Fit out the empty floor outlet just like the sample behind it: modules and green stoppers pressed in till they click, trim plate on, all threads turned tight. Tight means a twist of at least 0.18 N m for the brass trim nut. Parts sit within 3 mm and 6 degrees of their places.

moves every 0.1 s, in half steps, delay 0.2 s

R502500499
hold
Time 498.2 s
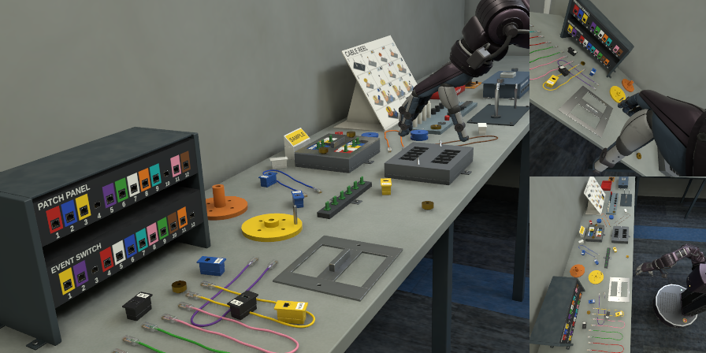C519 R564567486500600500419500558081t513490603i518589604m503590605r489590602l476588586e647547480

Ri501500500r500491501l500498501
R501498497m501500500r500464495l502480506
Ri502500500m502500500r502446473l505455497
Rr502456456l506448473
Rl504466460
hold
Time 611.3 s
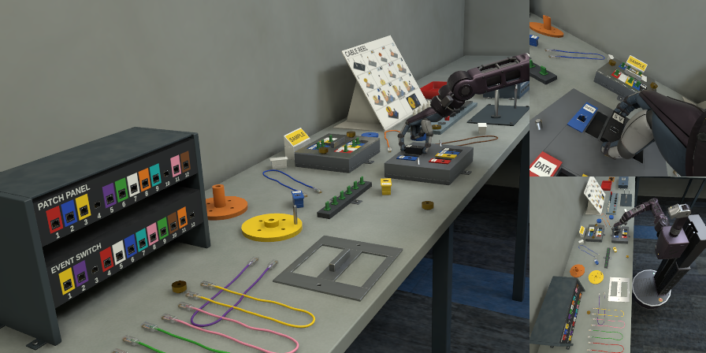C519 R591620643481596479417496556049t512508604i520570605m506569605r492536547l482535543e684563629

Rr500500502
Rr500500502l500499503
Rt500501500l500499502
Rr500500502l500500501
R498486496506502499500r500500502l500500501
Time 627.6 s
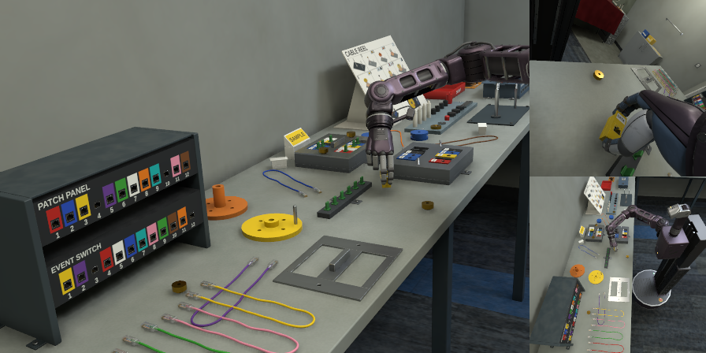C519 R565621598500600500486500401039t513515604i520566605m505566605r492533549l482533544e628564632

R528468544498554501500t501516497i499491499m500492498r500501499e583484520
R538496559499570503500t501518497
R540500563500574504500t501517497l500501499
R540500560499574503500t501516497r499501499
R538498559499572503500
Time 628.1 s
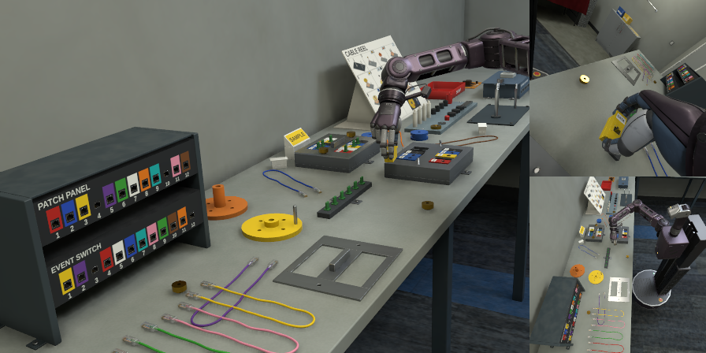C519 R570610607498600500452499412038t513515604i520566605m505565605r492535548l482534543e642557635

R536498560502574504500t501515498i500492499
R536500560504574503500
R538500559502574504500
R538500559501574502500t501514498i499493499m499494499r500501500
R538500559503574501500t501513498i499494499
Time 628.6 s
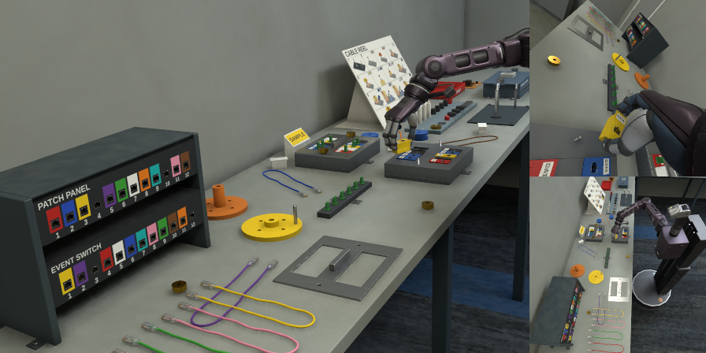C519 R579609623496600502410497456038t513515604i520566605m506565605r491536547l482535542e665558635

R536500560503574501500t501512498
R534500561504574503500
R534502561504574503500t501513498
R533508555504568500500t501515497i500492499
R528516549504560500500m500493498
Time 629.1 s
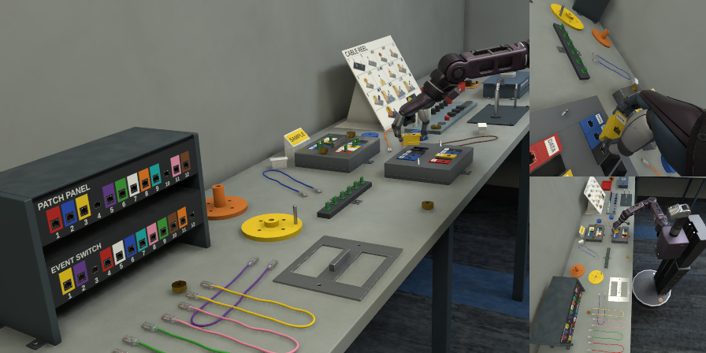C519 R589610638497600506402495517039t513515604i520566605m505565605r491536547l482535542e679559631

R519526533503542501500
R509532518500524500500
R505524506500510500500
hold
hold
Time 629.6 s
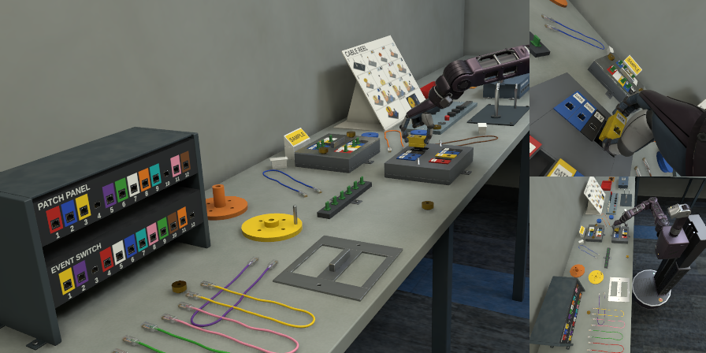C519 R594615647499600508415495552038t513515604i520566605m505565605r491536547l482535542e681560630

hold
hold
hold
R496500497
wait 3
R500502500497502499500
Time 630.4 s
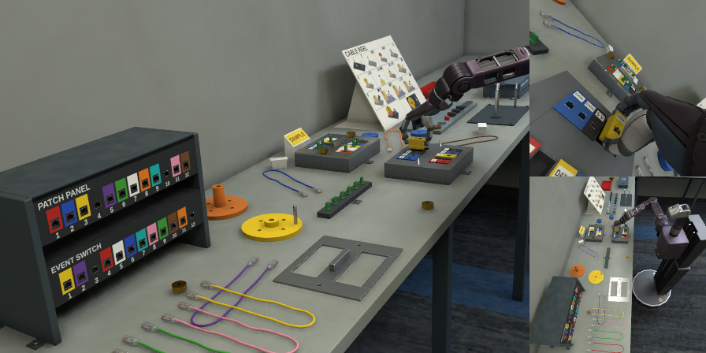C519 R594616647499600509415494552038t513515604i520566605m505565605r491536547l482535542e681560631

R502506499497504499500
R502508499497504499500
R502508499
R500508500
R499510498
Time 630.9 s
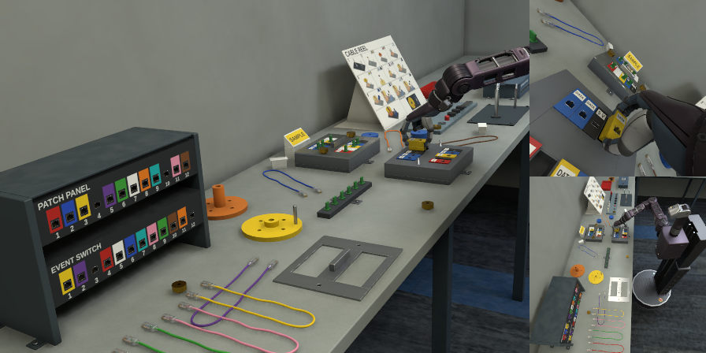C519 R594617647499600507416496554038t513515604i520566605m505565605r491536547l482535542e681560631

R498510496
R499510498
R499508498
hold
hold
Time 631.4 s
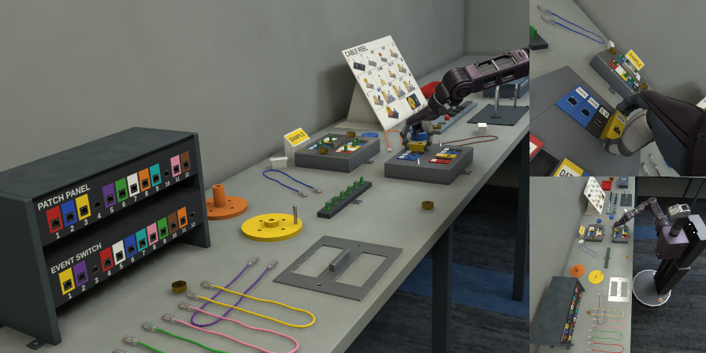C519 R594620647499600507416496554038t513515604i520566605m505565605r491536547l482535542e680560631

Rt501511498i499494499m500494499
Rt500504500i500498500m500498500
Rt500499500i500501500m500501500
Rt500497500i500503500m500503500
Rt500495500i500505500m500505500
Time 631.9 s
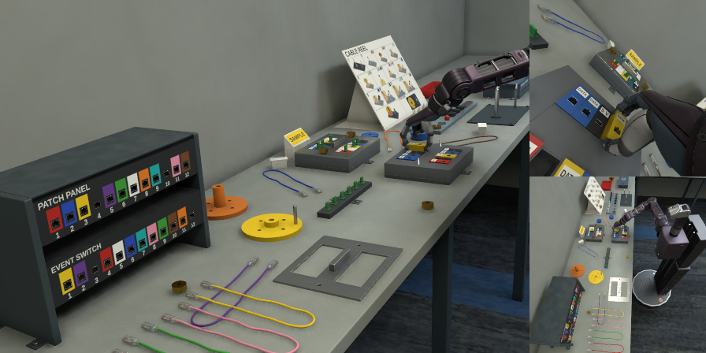C519 R594620647500600507416496554040t512514604i520567605m505566605r491536547l482535542e680560631

Rt500488500i500510500m500510500r500498502l500499503
Rt500487500i500508500m500507500r500499502
Rt501488500i500504500r500498505l501498505
Rt501492499r500499503l500499502
Ri500499500l501498503
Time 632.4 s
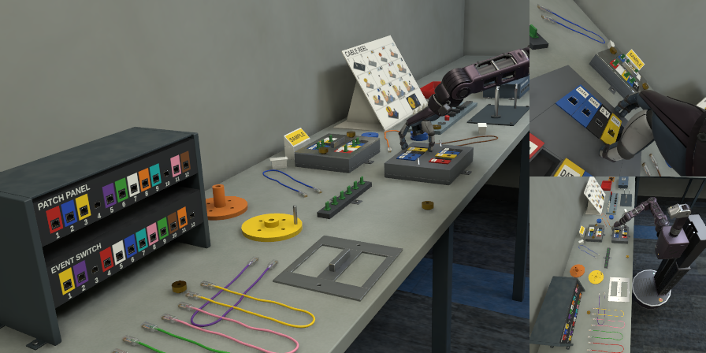C519 R594620647500600507416496554061t512503604i520577605m505575605r491535549l481534545e680560631

Rt500498500r500499503
R499498498t500503501l501499502
R499494498t500505501
R501474497500500504500r500500502
R498458501501500511500t500503500l500501501
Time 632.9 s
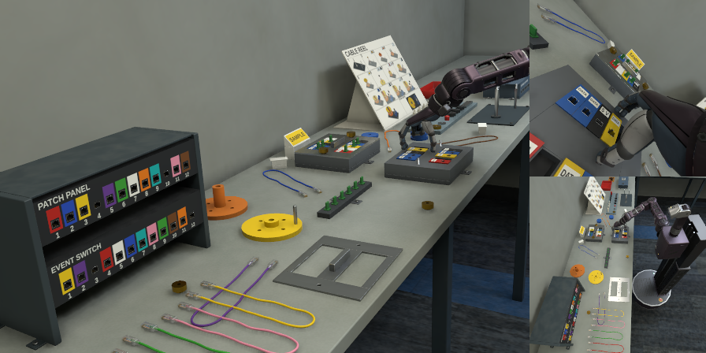C519 R594620647500600507416496554065t513499604i520576605m505576605r492533554l482532549e680560631

R480460513504498516500
R459476526505498518500
R456492528504500516500
R465502520503500514500
R486508507
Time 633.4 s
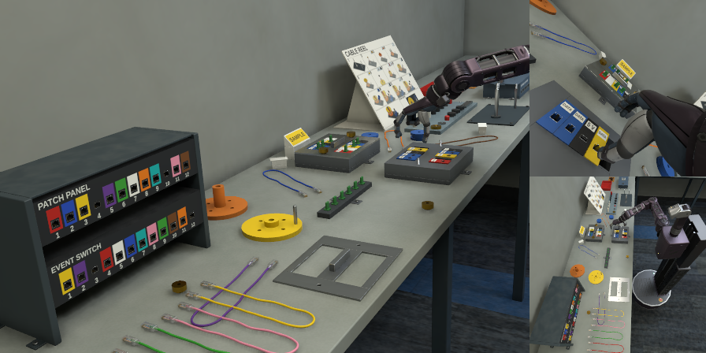C519 R589613651489599509417486553061t513503604i520576605m505576605r492533555l482533550e681560631

R497512499
R504516495
R503518496
R501520497
R501518497
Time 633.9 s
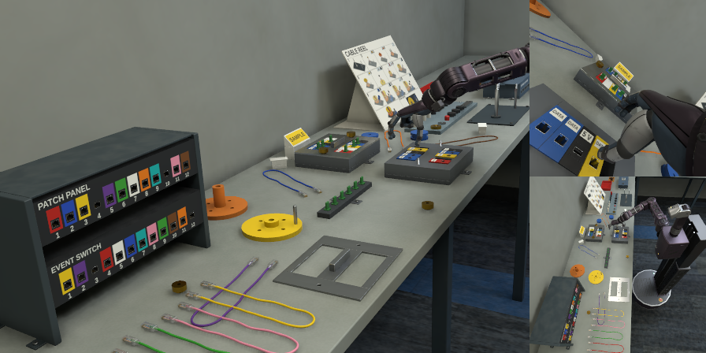C519 R587615653484598510417481553061t513503604i520576605m505576605r492533555l482533550e678560631

R501518497
R501522497
R500530500
R499534503
R500536504
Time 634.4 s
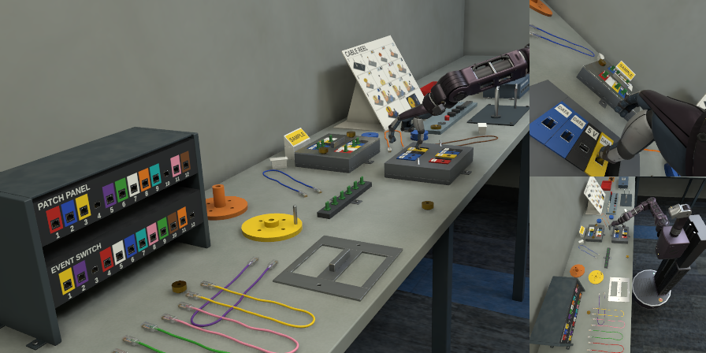C519 R587617652484598510417481553059t511504604i520576605m505576605r492533555l482533550e678560632

hold
Rt504497501
Rt505496501
R499532507504502503500
Rt506495501
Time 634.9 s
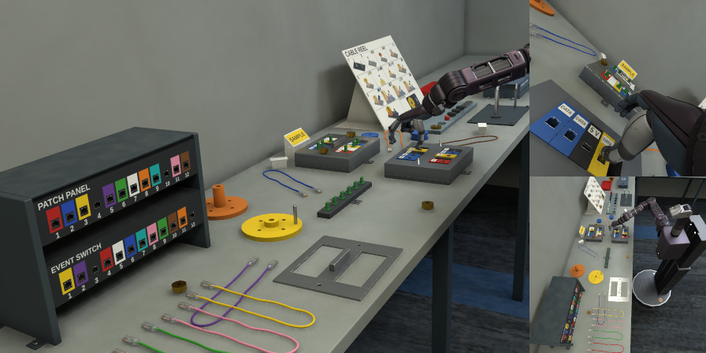C519 R587618651486599509417483553058t510506603i520576605m505576605r492533555l482533550e677560632

Rt507495502
R499520507t507488501i500505500m500506500
R499502507503502501500t508487500
R501482506t508486499
R503460501t507486498
R513444507502506504500t501496499
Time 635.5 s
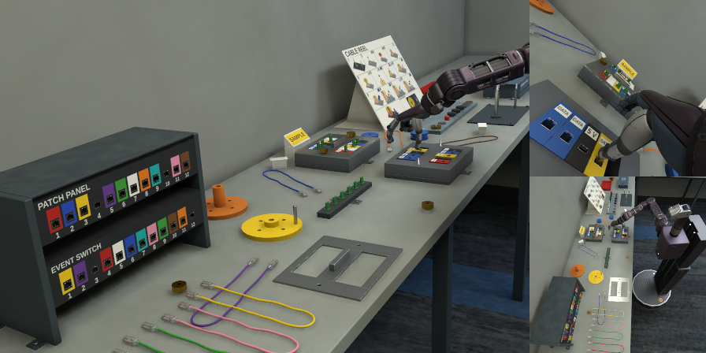C519 R587618652487599508417485553069t514499605i520580605m505581605r492533555l482533550e677560632

R533450524500518500500t496504500
R558466551498530496500t495506501
R583482572495542496500t496505500
R596494585495550496500t498503500
R602498587495552496500
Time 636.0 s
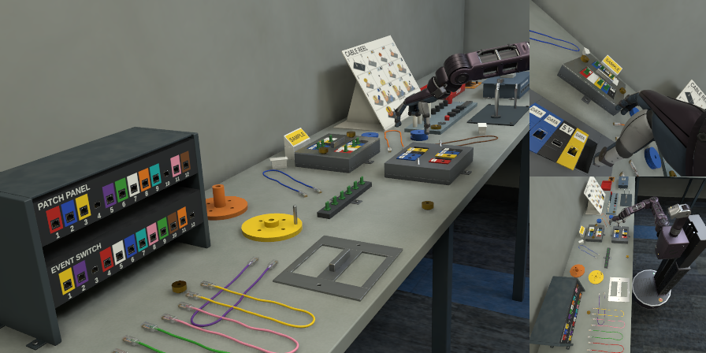C519 R595608659489599510425485564073t514495604i520581605m505581605r492533555l482533550e683559630

R603500588495552496500e529502482
R601500589495552496500e522504486
R602498591495554496500e513504491
R601498589495552496500e504500495
R601498589494552497500e496502502
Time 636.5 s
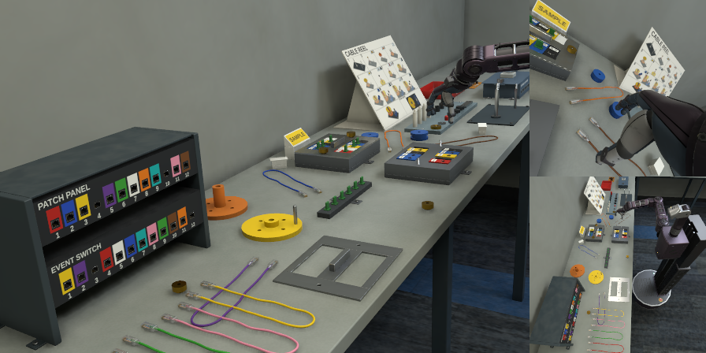C519 R620608681496600508459491591071t513498604i520581605m505581605r492533555l482533550e692559625

R601500589495552498500
R601506589495554498500
R601514589495554498500
R592528581495548498500
R575546567496538500500
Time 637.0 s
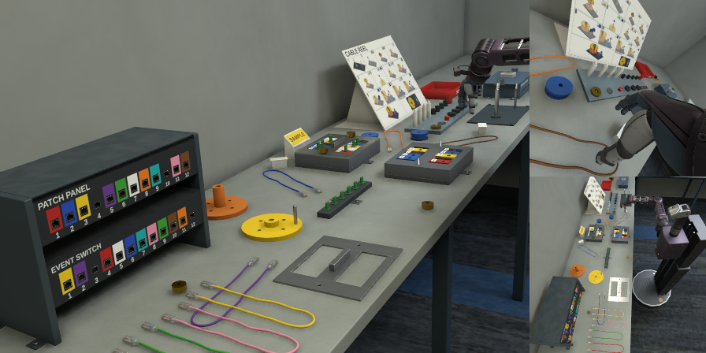C519 R646608703500600503503497600071t513498604i520581605m505581605r492533555l482533550e691559626

R550554544497526499500
R525552523502514499500
R505538506
R500518500502500499500
hold
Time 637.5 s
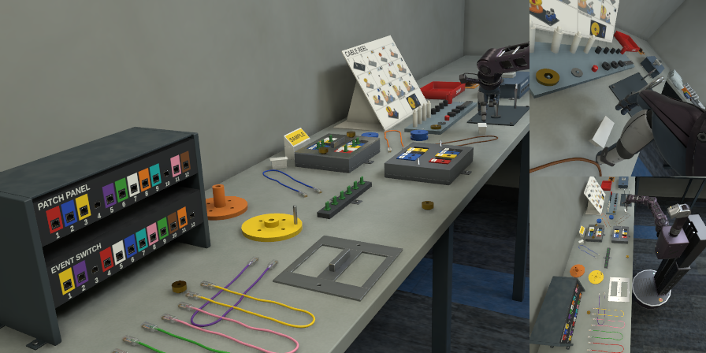C519 R660619715500600500527500596071t513498604i520581605m505581605r492533555l482533550e681560631

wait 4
R495500496
hold
hold
hold
R499512498t500507500i500493500m500494500
